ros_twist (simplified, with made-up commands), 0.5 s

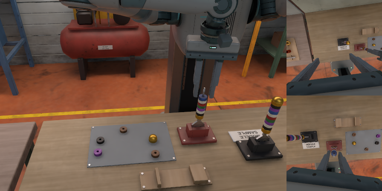R 489 -166 936, 0 0 -100, -25 -97 0, 34. L 534 111 1102, 0 0 -100, 0 -100 0, 128. Camera 1049 -417 1333, -81 10 -57, 13 99 0

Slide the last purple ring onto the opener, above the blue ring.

right_twist: {linear: {x: 0.016, y: -0.122, z: 0.030}, angular: {x: 0.00, y: 0.00, z: 0.00}}
right_gripper: {position: 0.034}
left_twist: {linear: {x: 0.000, y: 0.002, z: 0.000}, angular: {x: 0.00, y: 0.00, z: 0.00}}
left_gripper: {position: 0.128}
